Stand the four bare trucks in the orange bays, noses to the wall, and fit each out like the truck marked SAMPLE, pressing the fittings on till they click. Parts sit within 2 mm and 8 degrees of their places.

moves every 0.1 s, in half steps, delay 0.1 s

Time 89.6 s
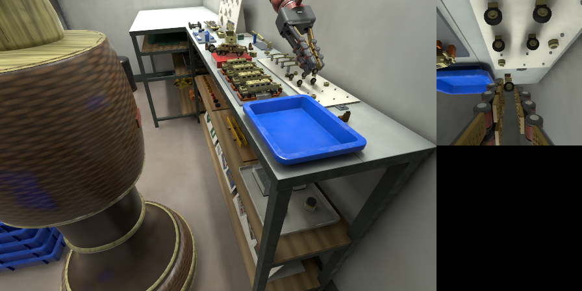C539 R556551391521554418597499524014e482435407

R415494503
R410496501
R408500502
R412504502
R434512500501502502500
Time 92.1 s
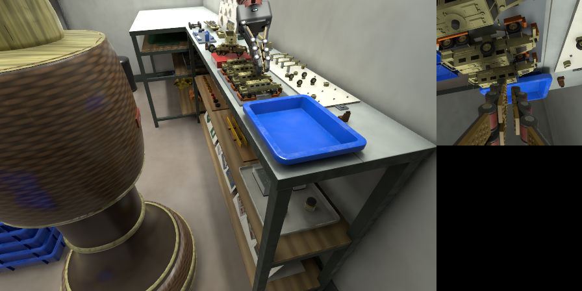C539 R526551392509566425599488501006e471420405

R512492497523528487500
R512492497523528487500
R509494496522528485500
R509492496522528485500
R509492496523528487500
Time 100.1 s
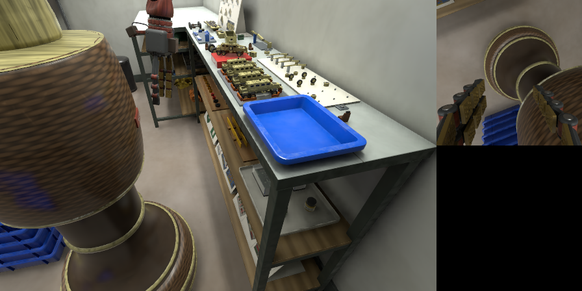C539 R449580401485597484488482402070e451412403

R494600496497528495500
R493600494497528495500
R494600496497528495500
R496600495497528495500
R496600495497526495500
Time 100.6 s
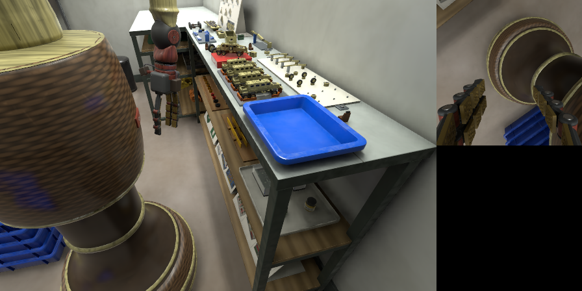C539 R448609401484597484462479410070e461440414

R496600495497526495500
R496600495497528495500
R496598495497528493500
R496598495497526495500
R496598495498522496500
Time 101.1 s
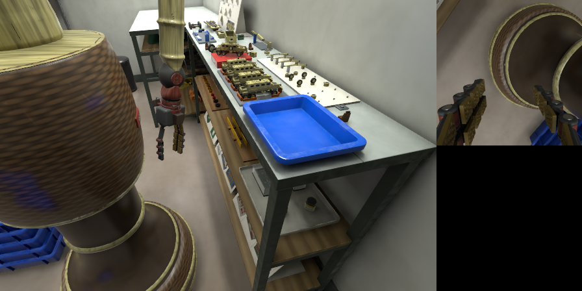C539 R446637400484597484439477424070e464469418

R498596496498516496500
R498598496498510496500
R499600498499504498500
R498598496500502500500
R498598496
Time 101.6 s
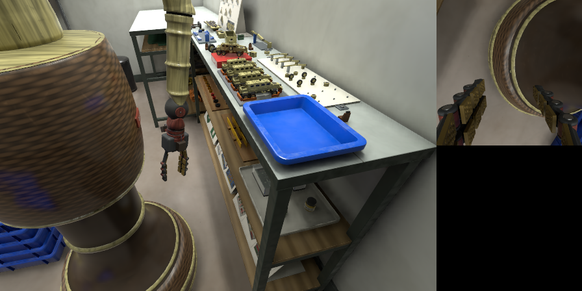C539 R446666399483597483431475432070e466498420

R498598496500500500500
R498598496
R498596496
R498592496502500499500
R498570496500500500500e483574479
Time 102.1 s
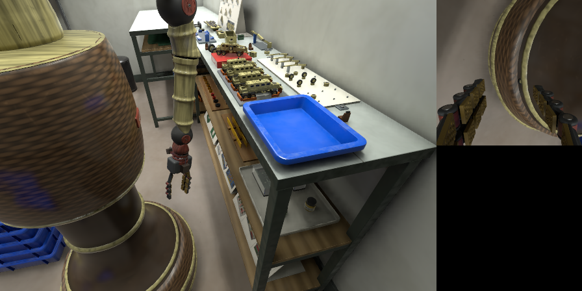C539 R445691399482597482431474432070e466521420

R501546497e481548478
R502520499e490524487
R499504498e499508498
Re503502501
hold
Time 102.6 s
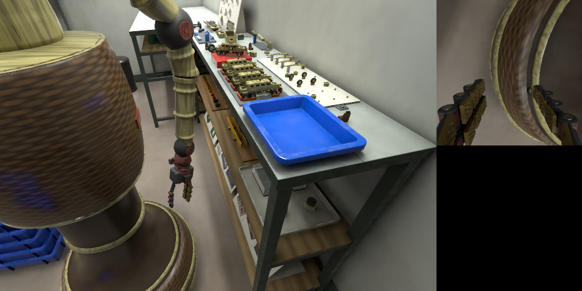C539 R445703398481596481431474432070e463532417

R500498500502500499500
R498504501505498497500
R498508501506496495500
R498512501507494492500
R498512501509492491500
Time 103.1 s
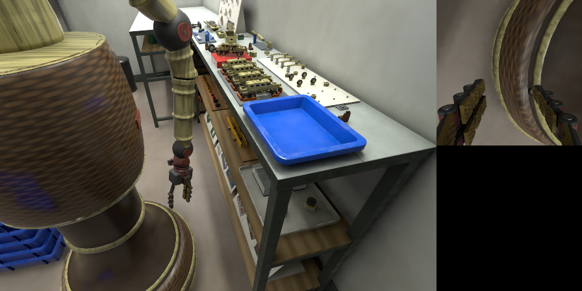C539 R445704398484597484432477431070e462533415

R497514499511494490500
R500512500511494490500
R497512499509494491500
R498510501507496492500
R497504499505498496500
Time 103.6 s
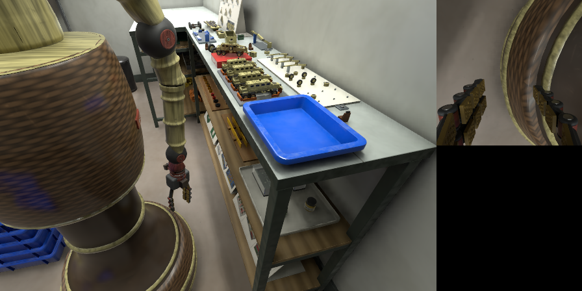C539 R445709399492599491435489425070e451536406

hold
hold
hold
hold
R499500498
R497504499499500503500
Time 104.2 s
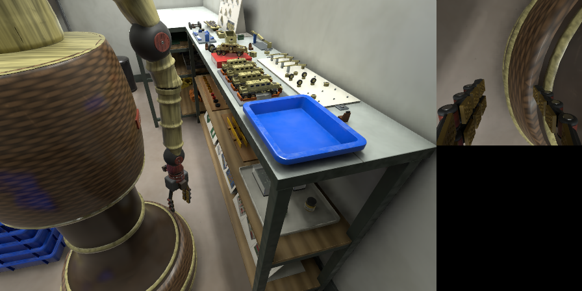C539 R444710398494600493435491424070e448536403

R496508497497498504500
R496508497497498504500
R494506496
R494504496
R491504495
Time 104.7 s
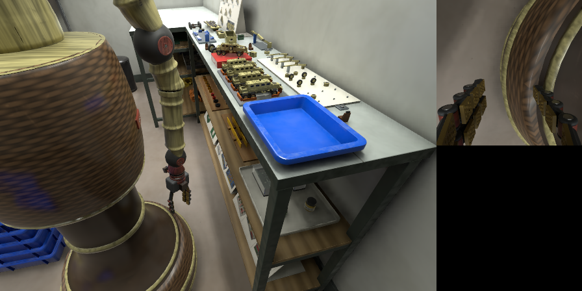C539 R444712398492599491436488424070e449539405

R494504496
hold
R497498499
hold
hold
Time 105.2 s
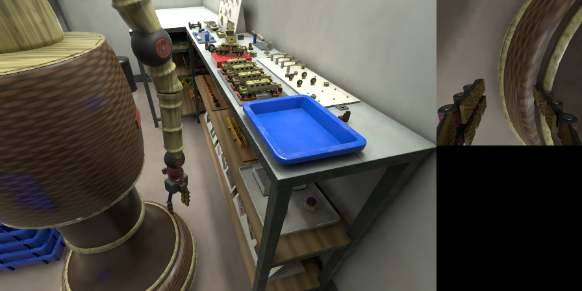C539 R442713397492599491436488424070e448540404

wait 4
R500498500
hold
hold
R498496501
R496498502498502501500
R496498500
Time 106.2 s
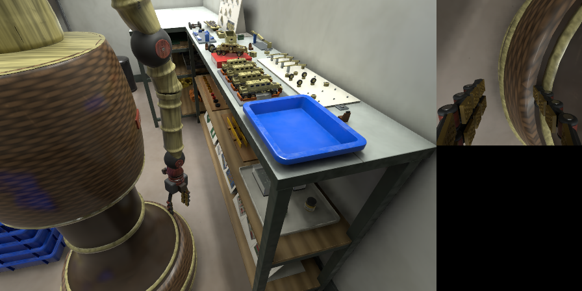C539 R443713398492599491436488424070e448540404

R493498499
R492496502
R492496506
R492498506
R492498506
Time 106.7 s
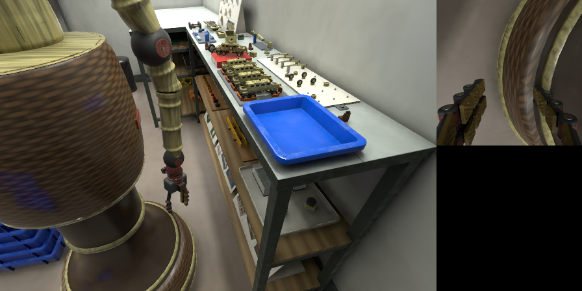C539 R441713399492599490435487425070e446541406

R489498505
R490496507
R492496506
R492498506
R494498505
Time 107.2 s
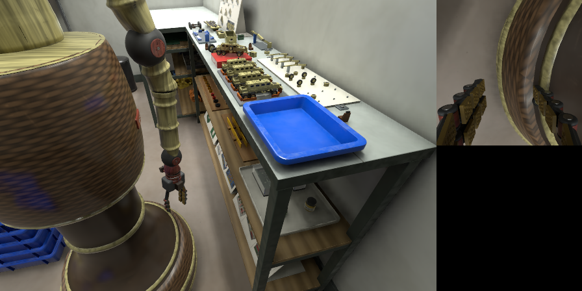C539 R438713400492599490435487425070e443540406

R495498504
R499496503
hold
hold
R498498501
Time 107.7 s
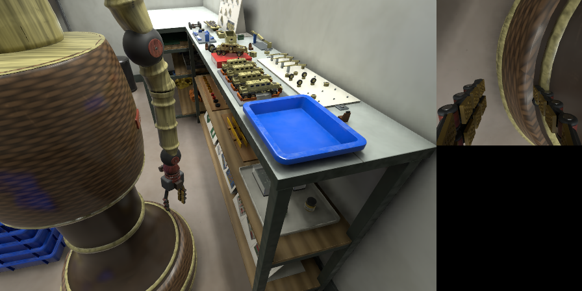C539 R438713401492599490435487425070e442540406

R495498503501502497500
R491496504503504496500
R489494505503504496500
R492496506
R492498506
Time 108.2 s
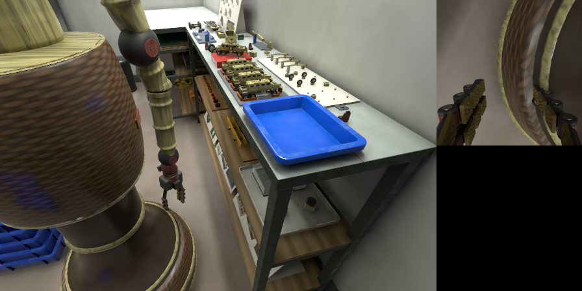C539 R436713402493599492434489426070e439540405

R489498505
R490496507501504502500
R492496506501512502500
R492498506500516500500
R490498507500516500500
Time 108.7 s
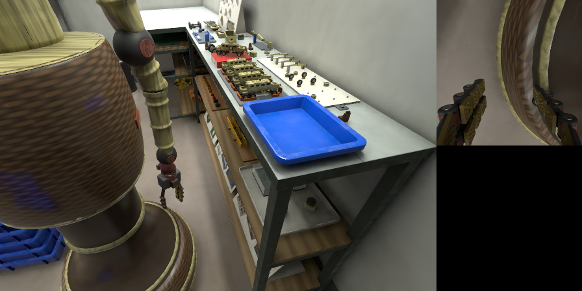C539 R433713404492599492429489430070e435540405

R490498507500518500500
R492496506500518500500
R494496505502512499500
hold
R499498498500500500500
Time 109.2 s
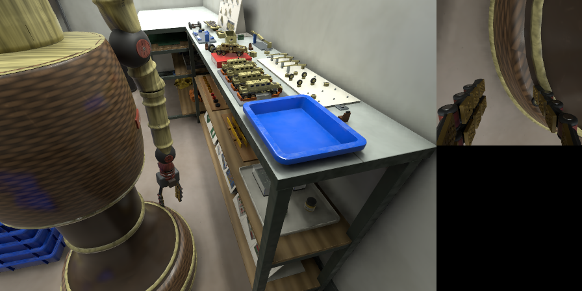C539 R431713406492599493421489440070e433540404

hold
hold
hold
R497496504502502499500
R494496507502504499500
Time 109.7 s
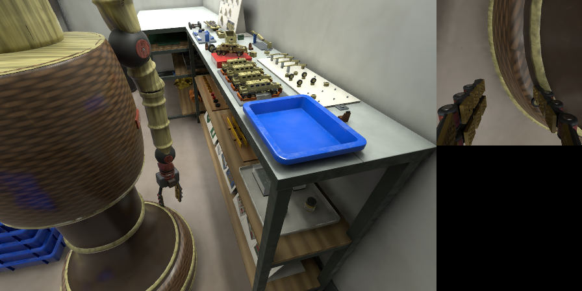C539 R431713406492599493420489440070e432540403

R492496506501506497500
R492496506501506497500
R493496508
R494498510
R494498510502502499500
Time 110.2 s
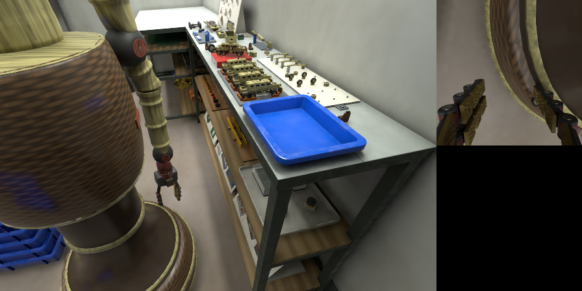C539 R429713408493600494418491443070e430540405

R493498508
R493496508500504500500
R494496510
R493498508501504502500
R492498506
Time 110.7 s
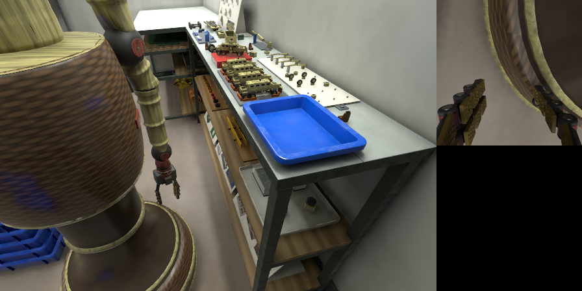C539 R428713411493600495417491445070e428540406

R494496507500502500500
R495496509
hold
hold
hold
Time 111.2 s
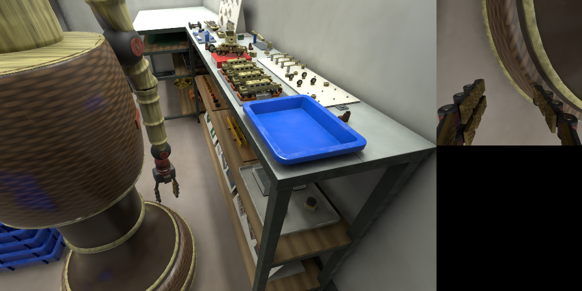C539 R426713413493600495416491447070e427540407

hold
R501494497
R498488496502502499500
R488484497501502497500
R474482497500502496500
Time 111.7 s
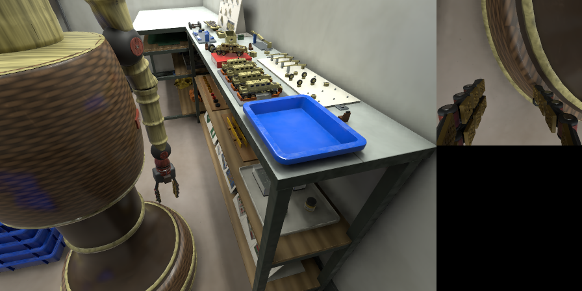C539 R426712412493600495415492448070e426539406

R464486495501502493500
R459492493503504492500
R463498493502504495500
R473500495501502497500
R487504500
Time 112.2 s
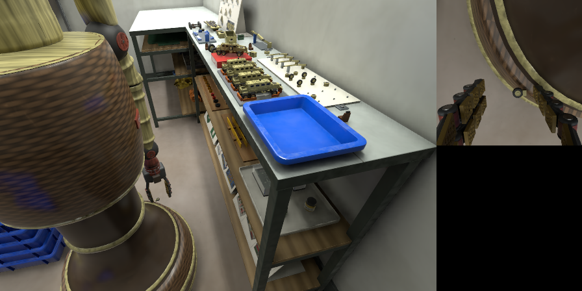C539 R417710411499600496414497450070e415537406

R495508498
R499506498
R499502498
hold
R500498500
